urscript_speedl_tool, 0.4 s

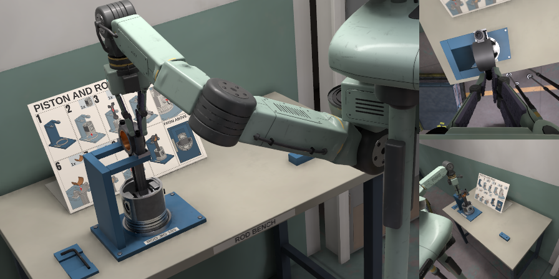R -237 656 1331, 0 100 0, 95 0 33, 12. Base. Camera 1711, -5 47 88, 99 11 0

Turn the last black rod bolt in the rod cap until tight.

speedl(in_tool([0.001, -0.001, 0.000, 0.01, 0.00, 1.84]), a=5)
rq_move(254)
set_base([0.000, 0.000, 0.000])
